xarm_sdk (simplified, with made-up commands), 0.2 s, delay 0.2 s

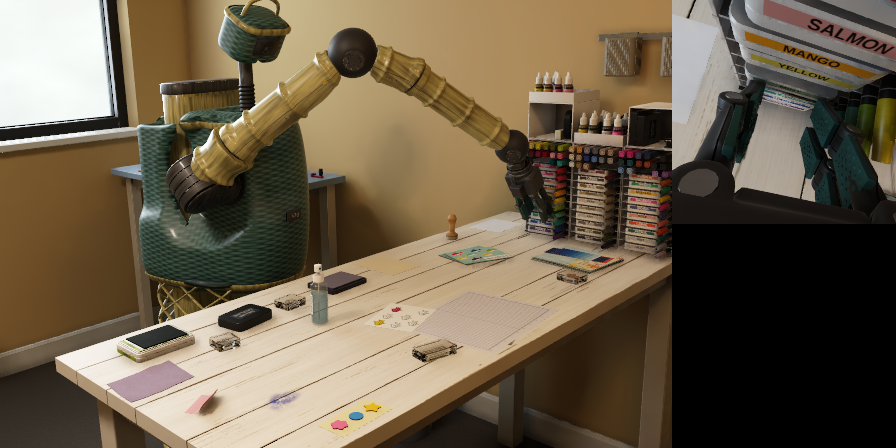R 722 408 75, 8 55 -83, 99 -14 0, 46. Base. Camera 1506 -1471 542, -60 76 -24, 79 61 -3
arm.set_servo_cartesian([721.6, 407.8, 74.9, 179.7, -33.9, 82.1])
arm.set_gripper_position(353)
base.move(0.0, 0.0, 0.0)

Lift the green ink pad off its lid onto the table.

arm.set_servo_cartesian([715.5, 367.1, 74.6, 179.7, -34.0, 82.1])
